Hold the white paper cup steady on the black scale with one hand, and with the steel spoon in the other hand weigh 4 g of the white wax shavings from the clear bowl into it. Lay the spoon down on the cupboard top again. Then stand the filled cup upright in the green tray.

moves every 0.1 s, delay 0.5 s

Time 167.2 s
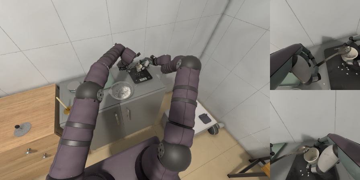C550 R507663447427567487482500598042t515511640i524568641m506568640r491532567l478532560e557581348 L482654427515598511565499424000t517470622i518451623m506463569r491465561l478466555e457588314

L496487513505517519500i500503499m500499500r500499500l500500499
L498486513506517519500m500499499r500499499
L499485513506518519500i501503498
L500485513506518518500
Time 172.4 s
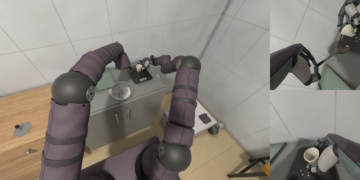C550 R507664447427567487482500598047t515509640i524570641m506571640r491532567l478532560e557581348 L460635415457586527495527404000t517469621i517451623m507463569r491465561l478466555e458557294

L472509452491481485500
R500498499 L473509452491481485500
L474509452492482485500
L472510452494485486500
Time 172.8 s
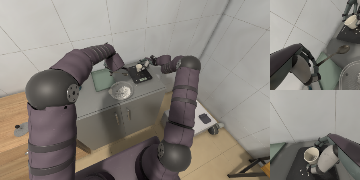C550 R507664447427567487482500598051t515509640i524575641m506574640r491532569l478532562e557581348 L452639400467594511518518403000t517469621i517451623m507463569r491465561l478466555e451551289

L469511453497489488500
L464514453500493490500e472486471
L461516453502496491500t500497499e473486468
L460517453504497491500t500498499i500502498
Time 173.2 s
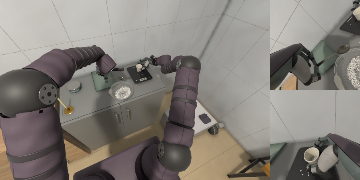C550 R507664447427567487482500598050t515509640i524575640m506574640r491532570l478532563e557581348 L444642385482598498539505408000t517469621i517451623m507463569r491465561l478466555e443546283

L460519454505498491500m500500501r500501501l500500501
L463523458506499491500m500501502
L467528463506499492500
L475538471506499492500r500500501
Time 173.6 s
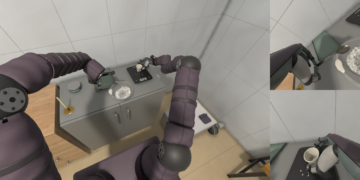C550 R507663447427567487482500598050t515509640i524575640m506574640r491532570l478532563e557581349 L435646371494600495548498412000t517469621i517451623m507463569r491465561l478466555e434541274

L481545478505499493500
L488544485504499494500t501497499i501503498m500499500r500499500
L493535489503499495500t500498499i500503499r500500499
L496522493t500497499m500499499l500500499
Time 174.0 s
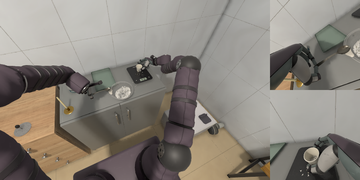C550 R507663447427567487482500598050t515509640i524575640m506574640r491532570l478532563e557581349 L424653358504600501549499413000t517469621i517450623m507464570r491466562l478466556e427539265

Lt500498499r500500499
Li500502499
L499500498501500500500m500500502r500500501l500501501
hold
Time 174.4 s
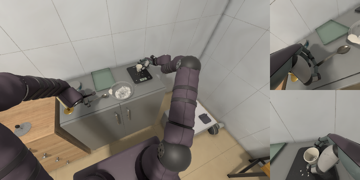C550 R507663447427567487482500598050t515509640i524575640m506574640r491532570l478532563e557581349 L420666353510599506550500413000t517469621i517450623m507464570r491465562l478466556e430540270

Lt500499500m500501502r500501502
hold
L500500499
hold
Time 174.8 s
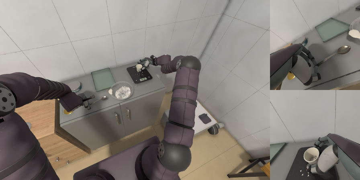C550 R507663447427567487482500598050t515509640i524575640m506574640r491532570l478532563e557581349 L419669353512599507550500414000t517469621i517450623m507464570r491465561l478466555e434541273

hold
hold
hold
R500498499t500504500i500496500m500495500 L500504499
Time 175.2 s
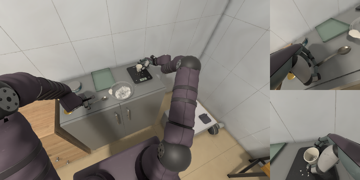C550 R507663447427567487482500598050t515509640i524575640m506574640r491532570l478532563e557581349 L419669352512599507550501413000t517469621i517450623m507465572r491466563l478467556e435541273

R501498500 L500509499
Ri500496500m500495500 L500515500e515509518
Rt500498500i500496500m500500501 L500518500e516511521
Ri500496500m500501500 L499516500500500500500e513511519
Ri500501501m500499500 L499512499l500500501e512509515
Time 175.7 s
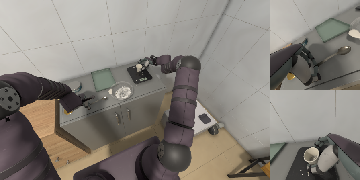C550 R507663447427567487482500598049t515510640i524574640m506573640r491532570l478532563e557581349 L419669353512599507550501413000t517469621i517450623m507465572r491466563l478467556e435541274

Rt500503499i500501500m500498499r500500499l500500499 Lt500499500i500501500l500500501e508506509
Rr500500498l500500498 Lt500501500i500499500l500500499e504503505
Ri500499500m500498500 Lt500504500i500497500l500500499e501502502
Ri500499500m500498500r500500498l500500498 L500500499t499507502i499494500e499501502
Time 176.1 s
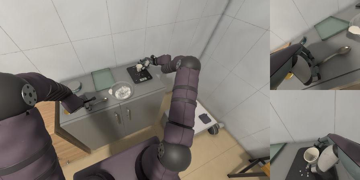C550 R508663447427567487482500598045t515510640i524569640m506570641r491532570l478532563e557581349 L419674353512599507550500413000t517469621i517450623m507465572r491466563l478467556e440544279

Lt499510500i499487499m500500503r500501503l500501503e499501501
Lt499507501i499490499m500502504r500501505l500501505e499501501
Lt499505500m500500506r500501505l500501505e499501501
Lm500500505r500500504l500501504e499501501
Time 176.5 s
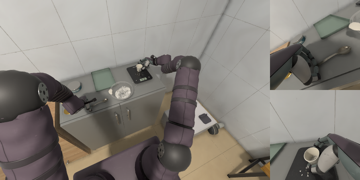C550 R508663447427567487482500598043t515511639i524570641m506569640r491532568l478532561e557581349 L420676353512599507550500413000t517470621i517449623m507465572r491466563l478467556e442545281

R500498499 Lr500500502e499501501
L499499499l500500501e499500500
L499498499m500500501e498500500
Rt500502500i500499499m500498499 L499497499t500500499r500500501e497499499
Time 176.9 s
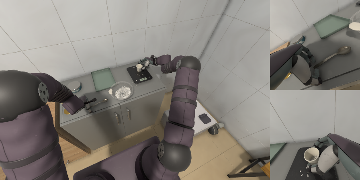C550 R508663447427567487482500598043t515512639i524570641m506569641r491532567l478532560e557581349 L420676353512599507550500413012t516479622i516437622m507466576r491468568l478468560e442545281

L500495499t501499499e495498497
Ri500499500 L500492498t501499500e490496493
L500484498500500499500e477492483
R499500499 L500474498
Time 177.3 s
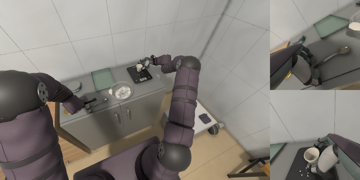C550 R508663447427567487482500598042t515512639i524570641m506569641r491532567l478532560e557581349 L420676353512599507550500413014t515480622i516437622m507465579r491468569l478468562e442545281

L500462496502500501500
L500456493505500502500
L502460490507501503500
R500500498 L503469488508501504500
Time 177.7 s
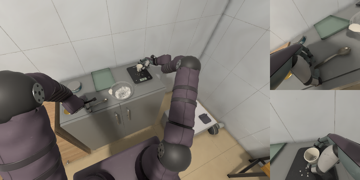C550 R508663447427567487482500598042t515512639i524569640m506568640r491532567l478532560e557581349 L420674353512599507550500413013t516479622i516437622m507465580r491467570l478468562e440544279

L503475487508500504500
L503478487508500504500
R500499499 L502476486509500504500
L502470482513500505500
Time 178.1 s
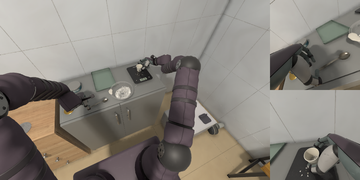C550 R508663447427567487482500598042t515512639i524569640m506568640r491532567l478532560e558581349 L420662352511599511550504413013t516479622i516437622m507465580r491467570l478468562e435538267

Ri500499500 L503462478517500507500e578507472
L504459477519500508500e574509468
L504462480517500507500e560510470
L502473486512499505500e539508479
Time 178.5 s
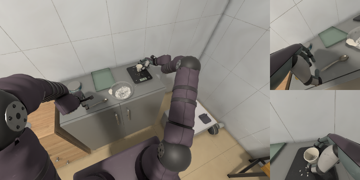C550 R508664447427567487482500598041t515512639i524569640m506568640r491532567l478532560e557582349 L421655348507598519549513414013t516479622i516437622m507465580r491467570l478468562e453536263

hold
hold
R499499499 L499498497501500500500
hold
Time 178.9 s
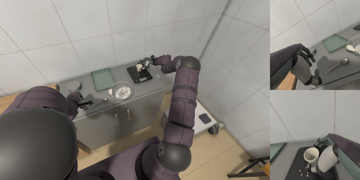C550 R508664447427567487482500598041t515512639i524568641m506568640r491532567l478532560e557582349 L422644343500594535547531418013t516479622i516437622m507465580r491467570l478468562e475538254

hold
R499492498500501500500
R496484497500502500500 L500500499
R489472494500504500500
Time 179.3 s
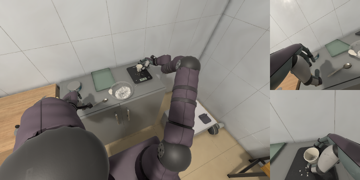C550 R508664448427567487482500598041t515512639i524568641m506568640r491532567l478532560e557582349 L422640342497591540547537420013t516479622i516437622m507465580r491467570l478468562e480539251

R480462490500505500500
R469460485500506499500
R458463480500507499500
R449473477500507500500
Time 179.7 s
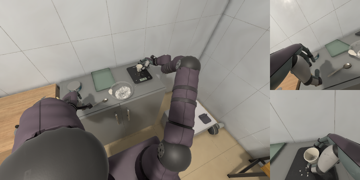C550 R507663447427567487483500599041t515512639i524568641m506568640r491532567l478532560e557580349 L422640341497591541547537420013t516479622i516437622m507465580r491467570l478468562e480539251

R443484474500507500500
R439493472500507500500
R437498470500507499500
R436500468500507499500
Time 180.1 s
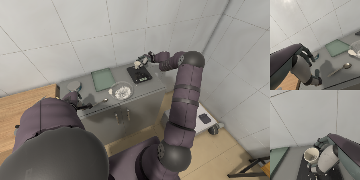C550 R500652444426567492489500599041t515512639i524568641m506568640r491532567l478532560e555570343 L422640341497591540547537420013t516479622i516437622m507465580r491467570l478468562e480539251

R435502468499507499500
R436502468499507499500
R436501470500507499500
R437502471500507499500
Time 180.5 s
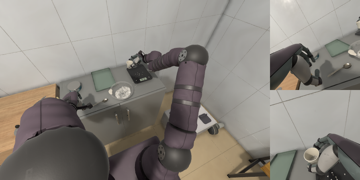C550 R482647437425566498497499600041t515512639i524568641m506568640r491532567l478532560e550562338 L422640342497591540547537420013t516479622i516437622m507465580r491467570l478468562e480539251

R438505472501507499500
R442513474501508500500e421502476
R447522477501508500500e422510479
R456531481501507500500e429518483
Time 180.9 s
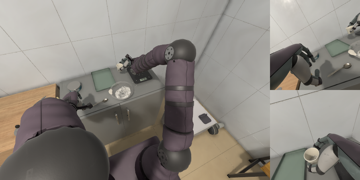C550 R463649428426567503504500600041t515512639i524568641m506568640r491532567l478532560e532555334 L422640342497591540547537420013t516479622i516437622m507465580r491467570l478468562e481539251

R464536484501506499500
R476536489
R485531493500503500500
R493523496
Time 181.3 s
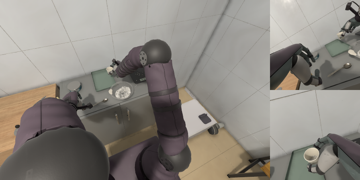C550 R445652420426567508512500599041t515512639i524568641m506568640r491532567l478532560e509555327 L422640342497591540547537420013t516479622i516437622m507465580r491467570l478468562e481539251

R497516498
R499509499
R500505499
hold
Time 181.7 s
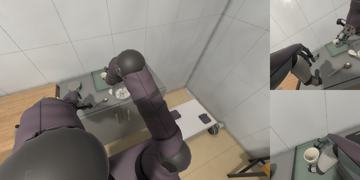C550 R436663416427567513517500599041t515512639i524568641m506568640r491532567l478532560e494561324 L422640342497591541547537420013t516479622i516437622m507465580r491467570l478468562e481539251

hold
hold
hold
hold
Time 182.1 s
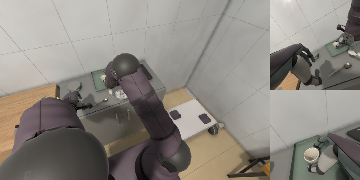C550 R435667416427567513518500598041t515512639i524568641m506568640r491532567l478532560e491564325 L422640342497591541547537420013t516479622i516437622m507465580r491467570l478468562e481539251

hold
hold
R501499499
hold
